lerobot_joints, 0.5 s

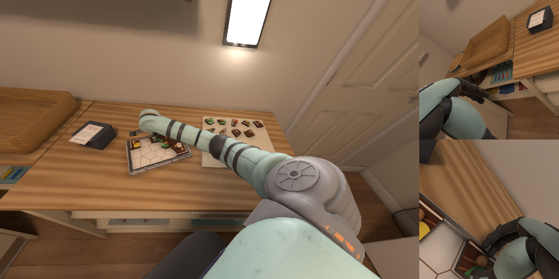R joints 54 28 -33 70 43 -91 86, 650 -214 39, 0 0 -100, 91 -41 0, 30, tips 12 17 104, 20 62 105, 5 57 105. L joints -51 93 72 125 111 -76 52, 375 418 302, 0 0 -100, -100 0 0, 81, tips 13 10 103, 18 -89 104, 3 -90 105. Torso joints 234. Base. Head -42 42. Camera 125 -55 578, 46 -50 -73, -67 -74 9
{"right_j1.pos": 54.0, "right_j2.pos": 28.2, "right_j3.pos": -33.5, "right_j4.pos": 70.0, "right_j5.pos": 42.8, "right_j6.pos": -91.1, "right_j7.pos": 85.7, "right_grip.pos": 37, "right_thumb_x.pos": 12.3, "right_thumb_y.pos": 16.9, "right_thumb_z.pos": 104.2, "right_index_x.pos": 19.9, "right_index_y.pos": 62.0, "right_index_z.pos": 105.1, "right_middle_x.pos": 5.3, "right_middle_y.pos": 57.4, "right_middle_z.pos": 105.0, "left_j1.pos": -50.9, "left_j2.pos": 92.9, "left_j3.pos": 72.3, "left_j4.pos": 124.9, "left_j5.pos": 110.8, "left_j6.pos": -76.5, "left_j7.pos": 51.6, "left_grip.pos": 100, "left_thumb_x.pos": 12.7, "left_thumb_y.pos": 10.4, "left_thumb_z.pos": 103.3, "left_index_x.pos": 17.8, "left_index_y.pos": -89.1, "left_index_z.pos": 104.3, "left_middle_x.pos": 3.5, "left_middle_y.pos": -89.5, "left_middle_z.pos": 105.2, "t1.pos": 234.1, "forward.pos": 0.0, "left.pos": 0.0, "turn_left.pos": 0.0, "pan.pos": -42.2, "tilt.pos": 41.6}

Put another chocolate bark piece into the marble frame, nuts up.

{"right_j1.pos": 54.8, "right_j2.pos": 33.2, "right_j3.pos": -31.3, "right_j4.pos": 76.2, "right_j5.pos": 50.1, "right_j6.pos": -95.3, "right_j7.pos": 82.0, "right_grip.pos": 31, "right_thumb_x.pos": 12.3, "right_thumb_y.pos": 19.9, "right_thumb_z.pos": 104.2, "right_index_x.pos": 19.9, "right_index_y.pos": 58.0, "right_index_z.pos": 105.1, "right_middle_x.pos": 5.7, "right_middle_y.pos": 57.7, "right_middle_z.pos": 105.0, "left_j1.pos": -50.9, "left_j2.pos": 92.8, "left_j3.pos": 72.5, "left_j4.pos": 124.9, "left_j5.pos": 110.9, "left_j6.pos": -76.7, "left_j7.pos": 51.7, "left_grip.pos": 100, "left_thumb_x.pos": 12.7, "left_thumb_y.pos": 10.4, "left_thumb_z.pos": 103.3, "left_index_x.pos": 17.8, "left_index_y.pos": -89.1, "left_index_z.pos": 104.3, "left_middle_x.pos": 3.5, "left_middle_y.pos": -89.5, "left_middle_z.pos": 105.2, "t1.pos": 233.5, "forward.pos": 0.1, "left.pos": 0.2, "turn_left.pos": 0.0, "pan.pos": -42.2, "tilt.pos": 41.6}
